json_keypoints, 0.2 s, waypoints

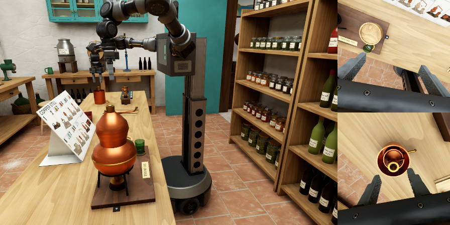R 602 -525 208, 0 1 -100, -86 51 0, 54. L 498 390 387, 0 0 -100, 0 -100 0, 110. Base. Camera 520 1437 542, -27 -91 -33, -96 29 -1
{"right": {"points": [601.8, -526.0, 327.7, 633.7, -544.1, 207.5, 569.6, -506.2, 207.9]}, "left": {"points": [498.1, 390.2, 506.5, 498.0, 325.2, 386.5, 498.0, 455.2, 386.5]}, "base": [0.0, 0.0, 0.000]}

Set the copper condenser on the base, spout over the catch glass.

{"right": {"points": [600.6, -525.5, 316.5, 633.0, -544.6, 196.6, 568.9, -506.7, 196.4]}, "left": {"points": [497.9, 390.2, 506.6, 497.9, 325.2, 386.6, 497.9, 455.2, 386.6]}, "base": [0.0, 0.0, -0.001]}
